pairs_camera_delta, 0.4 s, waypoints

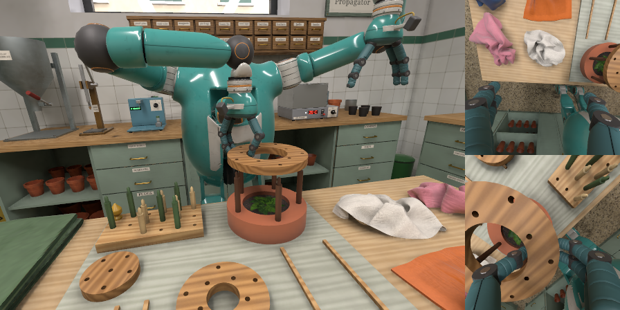R 24 -13 580, 4 95 31, -83 -14 54, 41, tips 0 -28 145, 12 29 146, -12 29 146. L 380 -196 579, 5 95 30, -98 10 -16, 126, tips 0 75 145, 12 -74 147, -12 -74 147. Base. Camera 1160, -4 -95 -30

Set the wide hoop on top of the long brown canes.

R: position x=+0 y=+8 z=+6 rotation rx=-0.4 ry=+0.1 rz=-0.2 grip=-15 thumb thumb_x=+0 thumb_y=+24 thumb_z=-9 index index_x=+0 index_y=-19 index_z=-5 middle middle_x=+0 middle_y=-19 middle_z=-5 | L: position x=-1 y=+0 z=+0 rotation rx=+0.2 ry=-0.1 rz=+0.2 | base forward=+0 left=+0 turn_left=+0.0
